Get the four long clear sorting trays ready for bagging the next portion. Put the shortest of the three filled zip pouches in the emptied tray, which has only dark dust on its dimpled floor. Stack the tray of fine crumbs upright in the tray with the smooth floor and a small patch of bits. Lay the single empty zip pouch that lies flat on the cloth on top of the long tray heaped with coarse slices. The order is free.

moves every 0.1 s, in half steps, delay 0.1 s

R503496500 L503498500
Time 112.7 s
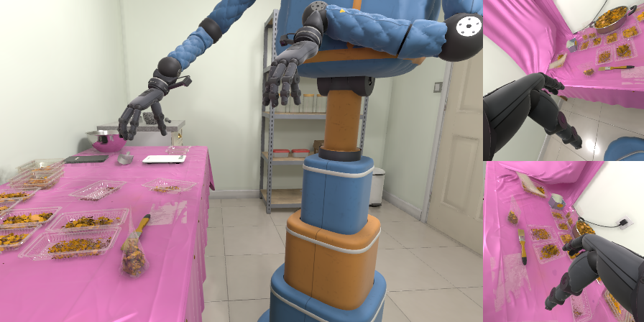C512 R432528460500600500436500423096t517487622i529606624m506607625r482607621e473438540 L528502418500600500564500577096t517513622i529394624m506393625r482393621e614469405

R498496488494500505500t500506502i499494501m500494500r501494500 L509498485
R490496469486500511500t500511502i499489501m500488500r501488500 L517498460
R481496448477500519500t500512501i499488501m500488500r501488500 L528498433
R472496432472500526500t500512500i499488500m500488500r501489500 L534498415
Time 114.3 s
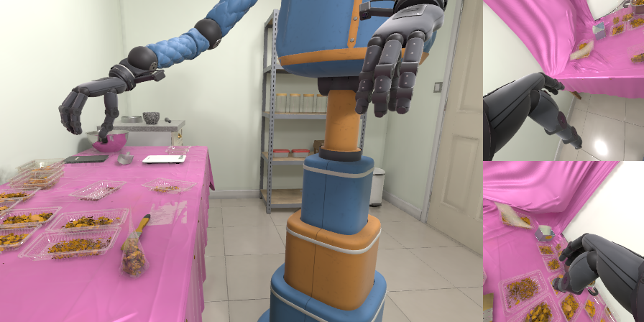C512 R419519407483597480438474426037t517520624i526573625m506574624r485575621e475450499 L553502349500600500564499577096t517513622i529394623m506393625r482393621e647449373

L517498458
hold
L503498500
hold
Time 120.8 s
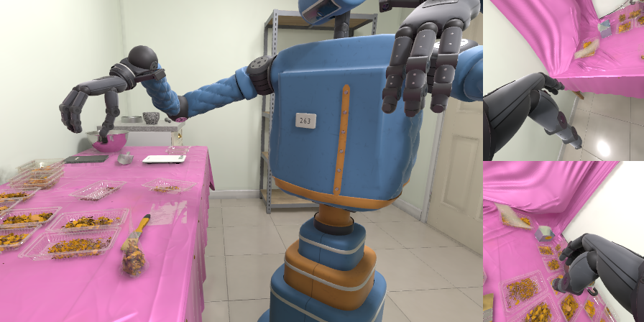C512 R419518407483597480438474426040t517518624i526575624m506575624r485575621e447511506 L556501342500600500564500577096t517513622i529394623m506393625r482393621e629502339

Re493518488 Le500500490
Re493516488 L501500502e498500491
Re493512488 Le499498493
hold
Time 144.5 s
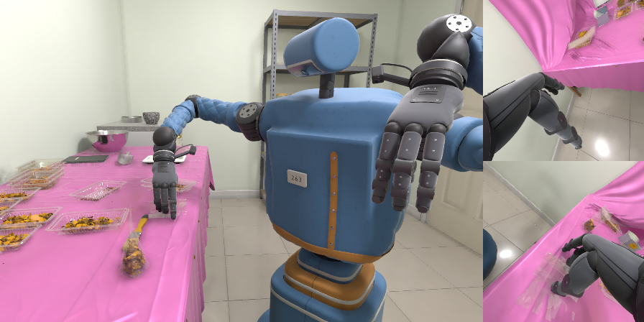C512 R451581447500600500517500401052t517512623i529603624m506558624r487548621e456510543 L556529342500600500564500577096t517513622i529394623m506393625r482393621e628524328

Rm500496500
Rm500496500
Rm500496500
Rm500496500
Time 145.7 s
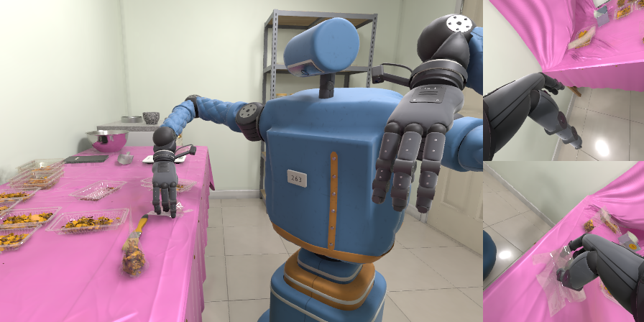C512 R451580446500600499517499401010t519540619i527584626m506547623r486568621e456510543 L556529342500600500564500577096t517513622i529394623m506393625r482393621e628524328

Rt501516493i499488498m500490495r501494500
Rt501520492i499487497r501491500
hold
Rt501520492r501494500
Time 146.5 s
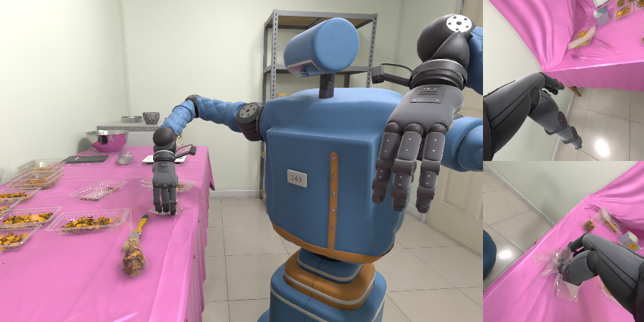C512 R451581447500600499517499401000t522551617i526569624m506547624r487554621e456510543 L556529342500600500564500577096t517513622i529394623m506393625r482393621e628524328

Rt499513493i500494498
Rr500499500
Ri500494498
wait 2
R501490502
R501474502
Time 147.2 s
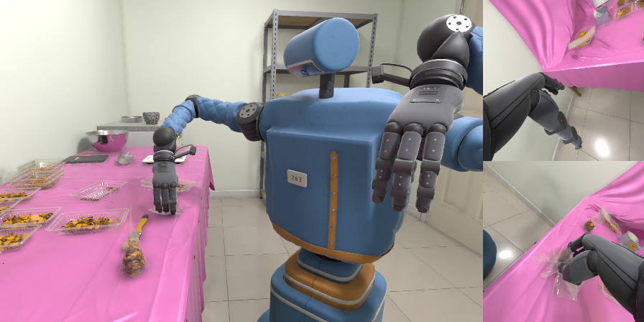C512 R451581447500600499517499401000t522552617i526569623m506547624r487552621e456510543 L556529342500600500564500577096t517513622i529394623m506393625r482393621e628524328

R501458502e506502508
R503448503
R501444502
R503446500
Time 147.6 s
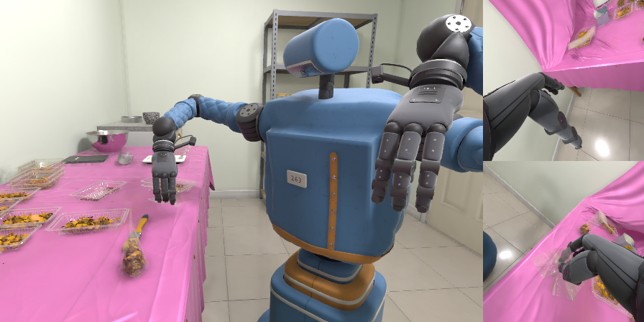C512 R451571447500600499517499401000t522552617i526568623m506546624r487552621e458509544 L556528342500600500564500577096t517513622i529394623m506393625r482393621e627524328

R503454500
R501466502
R500480500
R501492502
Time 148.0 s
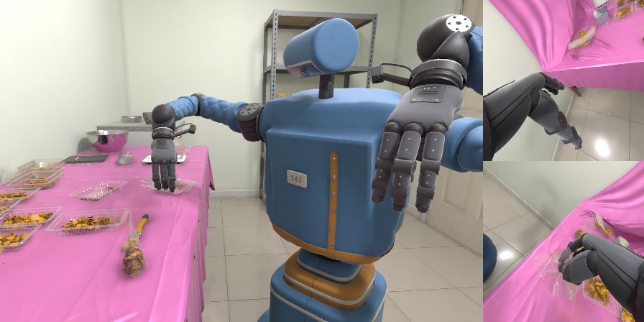C512 R451563447500600500517500401000t522552617i526568623m506546624r487552621e459508545 L556528342500600500564500577096t517513622i529394623m506393625r482393621e627524328

hold
hold
hold
hold
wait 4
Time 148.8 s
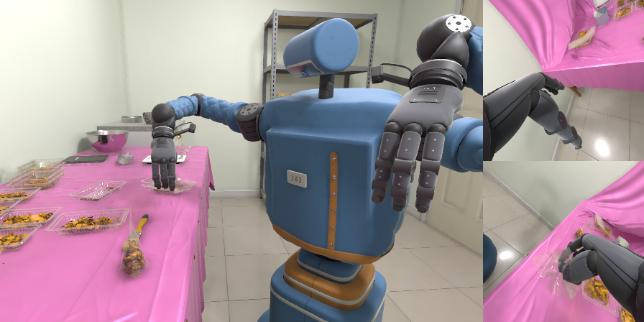C512 R451563447500600500517499401000t522552617i525568623m506546624r487552621e459508545 L556529342501600500564500577096t517513622i529394623m506393625r482393621e627524328

hold
R488490492500512500500
R473482483500526500500
R461476478500538500500
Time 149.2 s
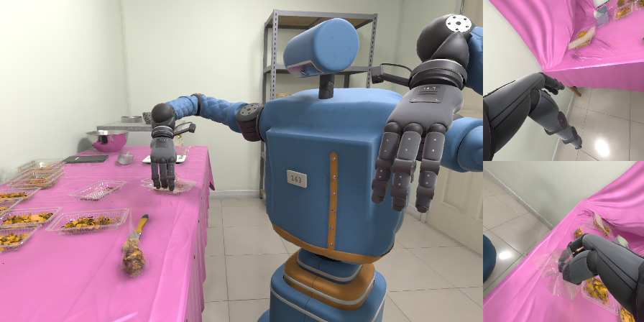C512 R450562446500600500513500401000t522552617i525568623m506546624r487552621e459508545 L556528342500600500564500577096t517513622i529394623m506393625r482393621e627524328

R453472474498548501500
R450476474498550501500
R451484473500550500500
R451492473500550500500
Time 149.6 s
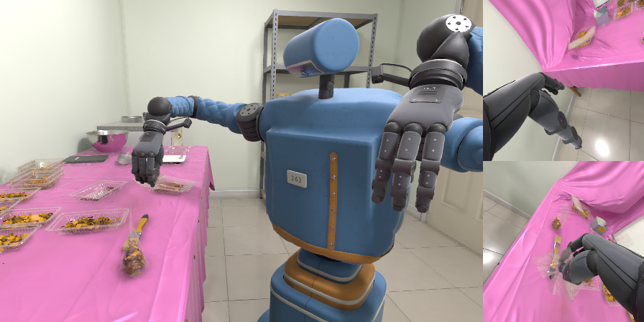C512 R440557440500600499480499402000t522552617i525568623m506546624r487552621e455511541 L556529342500600500564500577096t517513622i529394623m506393625r482393621e627524328

R451496473501550502500
R453496474501550502500
R454496473500550500500
R453498471500550500500
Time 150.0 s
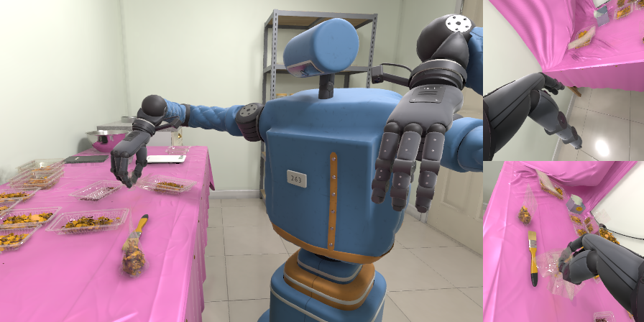C512 R428557434500600500445500417000t522553617i525568623m506546624r487552621e447519532 L556529342501600500564500577096t517513622i529394623m506393625r482393621e627524328

R451498473501550502500e465544430
R451496473501550502500
R454496473501550502500
R456502474501550502500
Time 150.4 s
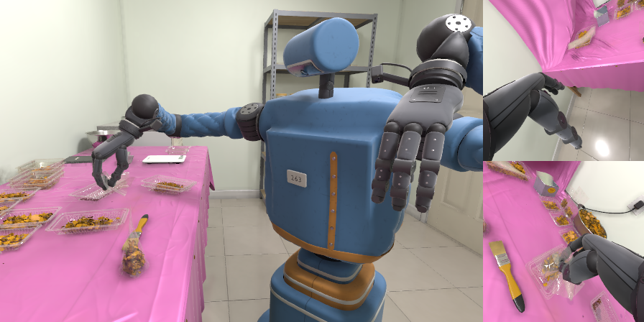C512 R417556428501600500417500444000t522553617i525568623m506546624r487552621e440528518 L556528342500600500564500577096t517513622i529394623m506393625r482393621e628524328

R458508475501546502500
R468526480501532502500
R476542486501518502500
R485542494
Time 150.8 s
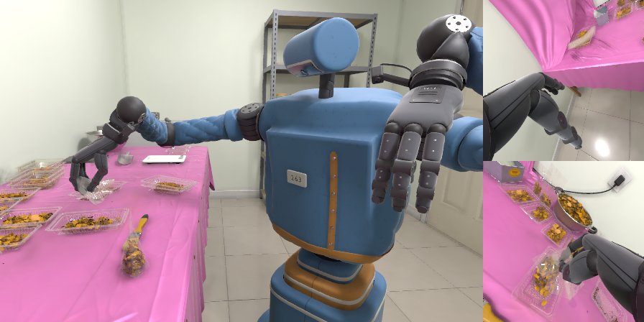C512 R408559422500600500404500474000t522553617i525568623m506546623r487552621e436535504 L556529342501600500564500577096t517513622i529394623m506393625r482393621e628524328

R496532498498502501500
R500524500
R501518502
hold
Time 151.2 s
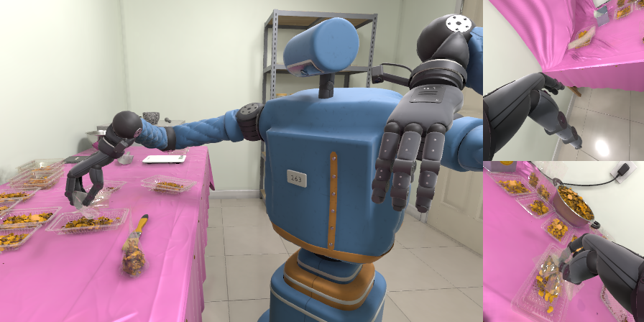C512 R406568421500600500403500477000t522553617i525568623m506546623r487552621e437538504 L556528342500600500564500577096t517513622i529394623m506393625r482393621e628524328

R501500502
hold
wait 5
R500504500
R497510500
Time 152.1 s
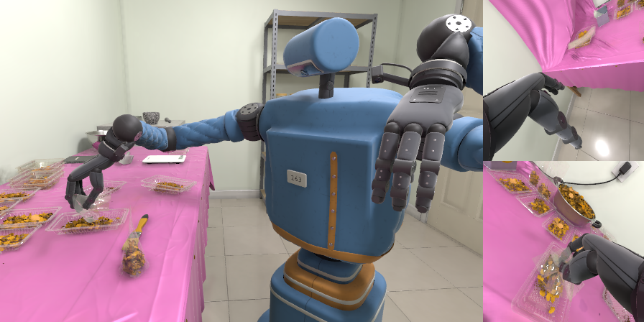C512 R405569421500600500403500477000t522553617i525568623m506546623r487552621e437538504 L556529342501600500564500577096t517513622i529394623m506393625r482393621e628524328

R497514500
R497512500
R498506501
hold
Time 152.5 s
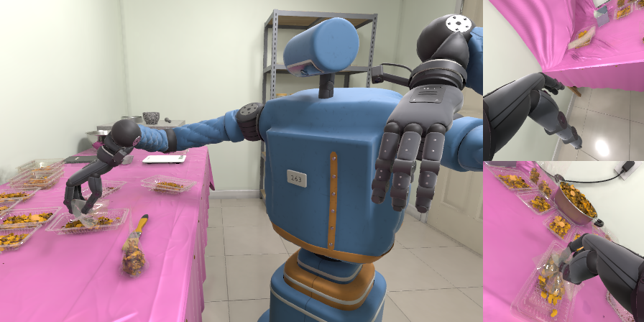C512 R404572421500600500403500477000t522553617i525568623m506546623r487552621e437539504 L556529342501600500564500577096t517513622i529394623m506393625r482393621e628524328

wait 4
Rt498507496i500496499m500495497r500502500
R501494502t496487504i501506501m500514502r499510502
Rt495462508i502518502m500534503r497529502
R503492500t496455508i502521502m500544502r497531500
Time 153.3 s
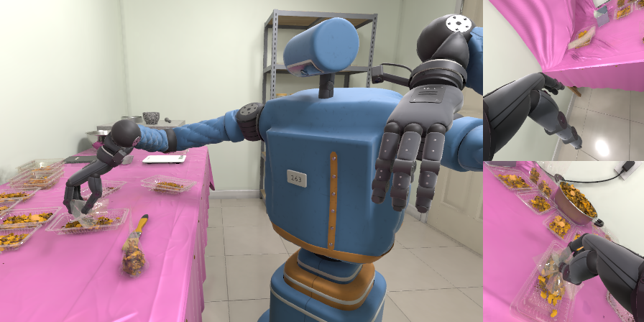C512 R404572421500600500403500477000t521549618i526572624m506552624r486559622e437539504 L556529342501600500564500577096t517513622i529394623m506393625r482393621e628524328

Rt497460503i501516501m500533499
R501494502t499479499i501507500m500515498r499510498
R501494502t499491499r499507499
R501494502
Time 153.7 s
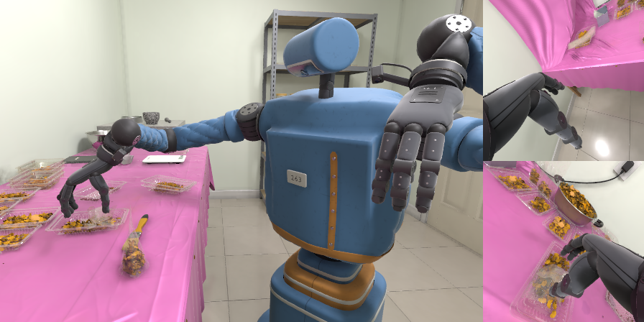C512 R404572421500600500403500477071t517503624i528591625m506591625r484587622e437539504 L556529342501600500564500577096t517513622i529394623m506393625r482393621e628524328

hold
R501494502
hold
R503494500
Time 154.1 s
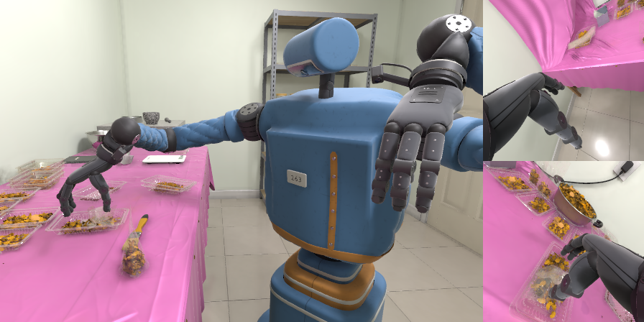C512 R404571421500600500403500477073t516502624i528591625m506591625r483591621e437539504 L556529342501600500564500577096t517513622i529394623m506393625r482393621e628524328

R503494500
R501494502
R501494502
R501492502
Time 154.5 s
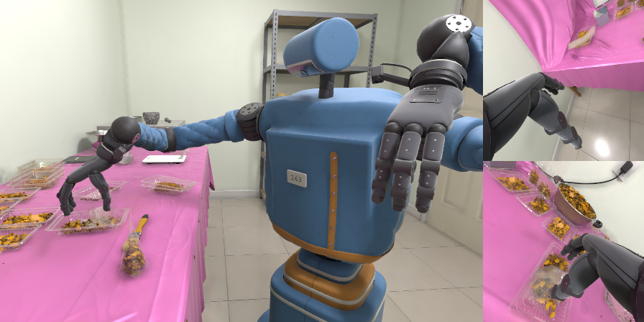C512 R404570421500600500403500477073t516502624i528591625m506591625r483591621e437539504 L556529342501600500564500577096t517513622i529394623m506393625r482393621e628524328

R503486500e496492495
R503478500
R501466502
R501458502
